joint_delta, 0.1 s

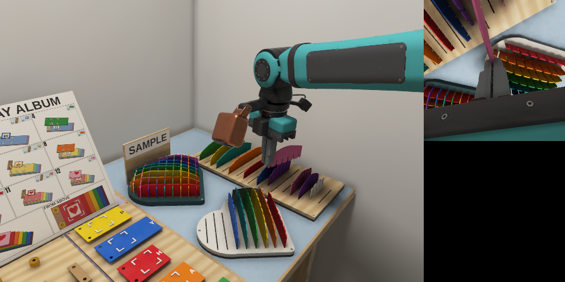R joints -30 -2 105 -1 76 -92, 559 281 112, 0 -1 -100, -85 -53 0, 1. Base. Camera -108 450 482, 90 -4 -44, -3 -100 3

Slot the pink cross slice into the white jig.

R457509492502497657499 B500500500
